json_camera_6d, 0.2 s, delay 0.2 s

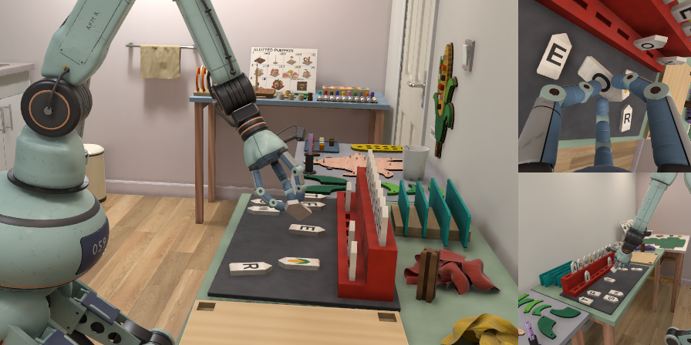R 63 55 1170, 46 87 -17, -26 -5 -96, 20, tips 0 -13 144, 20 7 147, -19 7 146. Base. Camera 1204, 2 -96 -27
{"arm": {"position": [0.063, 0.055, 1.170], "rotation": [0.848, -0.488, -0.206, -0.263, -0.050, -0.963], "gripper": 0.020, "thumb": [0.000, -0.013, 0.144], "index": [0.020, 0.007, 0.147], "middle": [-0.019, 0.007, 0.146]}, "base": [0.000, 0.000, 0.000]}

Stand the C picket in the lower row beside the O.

{"arm": {"position": [0.103, 0.061, 1.139], "rotation": [0.699, -0.516, 0.495, 0.218, -0.506, -0.835], "gripper": 0.006, "thumb": [0.000, -0.013, 0.145], "index": [0.009, 0.006, 0.143], "middle": [-0.009, 0.006, 0.143]}, "base": [0.000, 0.000, 0.000]}
